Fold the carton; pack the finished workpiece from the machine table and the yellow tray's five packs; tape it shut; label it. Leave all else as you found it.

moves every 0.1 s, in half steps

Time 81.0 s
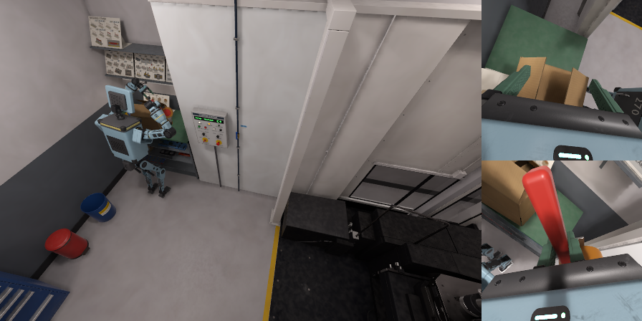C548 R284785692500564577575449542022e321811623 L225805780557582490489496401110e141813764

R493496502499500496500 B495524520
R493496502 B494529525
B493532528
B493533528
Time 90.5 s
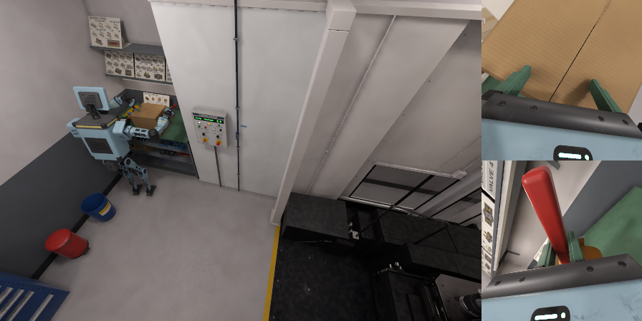C548 R283840773503515599570570487022e266837644 L172854788557581510519500402109e077837748

L499512502
hold
R492496504
R488496505
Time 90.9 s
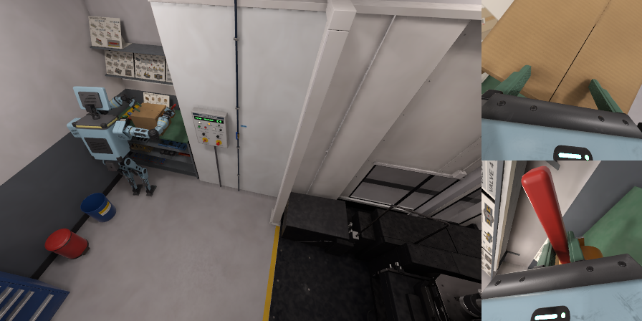C548 R283840773504515599570570487022e266837644 L172854788557582510519499402109e077837748

R484498505
R484498505
hold
hold
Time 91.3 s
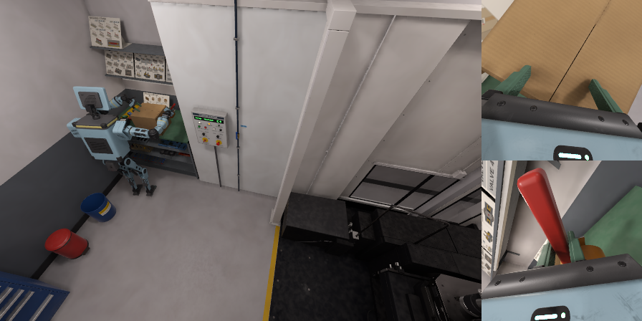C548 R282840773504515599570570486023e266837643 L172854788557582510519499402109e077837748

hold
R488498505
R481498507
hold
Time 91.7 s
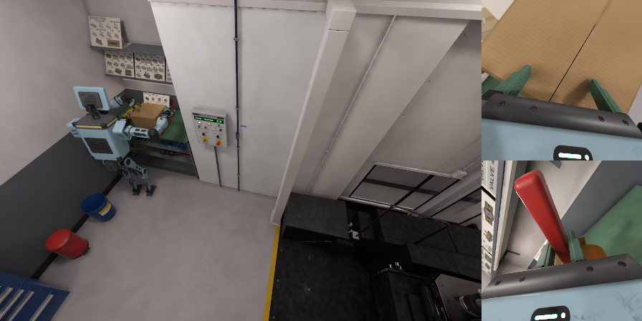C548 R281840773504515599570570486024e266836644 L172854788557582510519499402109e077837748

hold
hold
R488498505
R484498505
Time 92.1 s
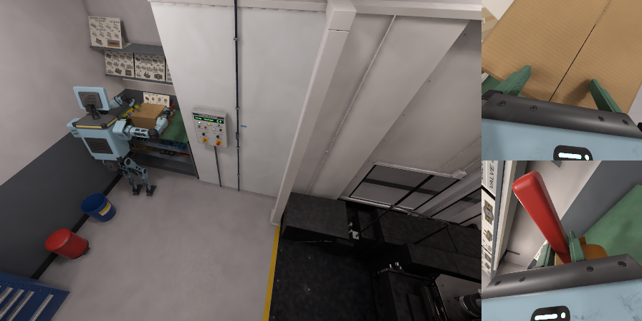C548 R280840774504515599570570486024e266836644 L172854788557582510519499402109e077837748

R484498505
R488496505502498507500
R492498504
hold
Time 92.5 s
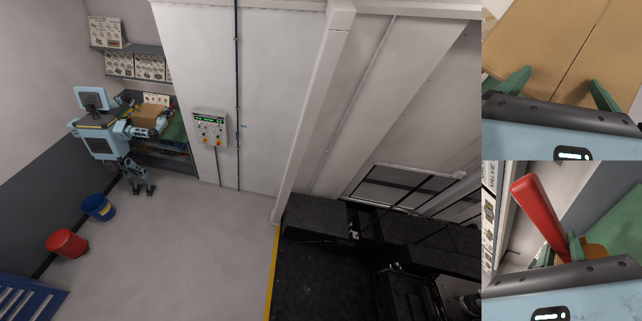C548 R279840774504515599570570487025e266836644 L172854788557582510519499402109e077837748

hold
R492480504
R491462503
R489454503501498504500
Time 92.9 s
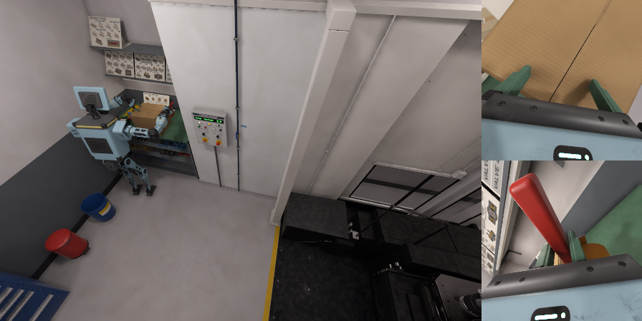C548 R279836774504515599570570487025e266836644 L172854788557582510519499402109e077837748

R486452504501498503500
R484450505501500498500
R479450506500500494500
R473450506499498491500
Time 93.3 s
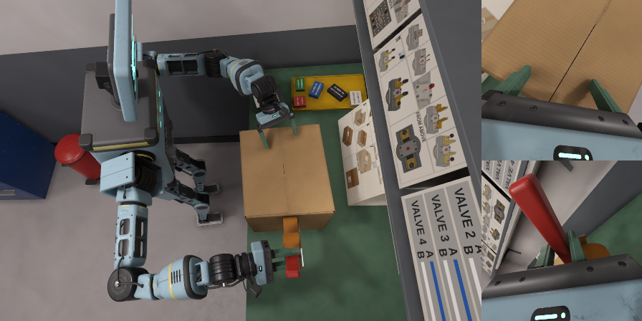C565 R513727272597516516502566425025e385734255 L505754377522582446408499461109e446736462

R502448533487498499500
R502452540482498499500
R500456544480498498500
R500460548479498497500
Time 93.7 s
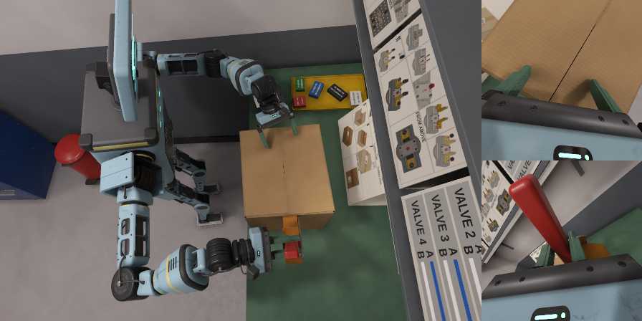C565 R513717279597518513502552415025e389732255 L505754377522582446408499461109e446736462

R501462551478498499500
R500468556477498500500
R499472557478498499500
R501476558478498499500
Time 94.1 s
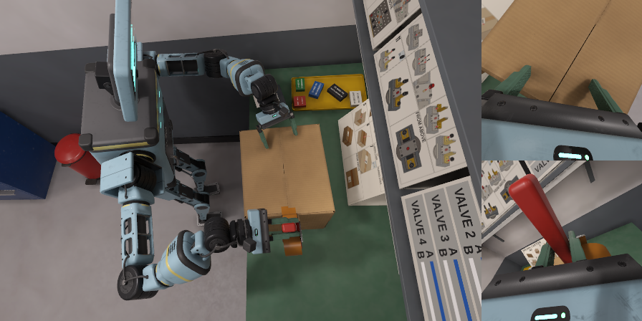C565 R512709291598519509503531405025e394730256 L505754377522582446408499461109e446736462

R501482558479500500500
R501486558481500501500
R501492558483498502500
R501496554486498501500
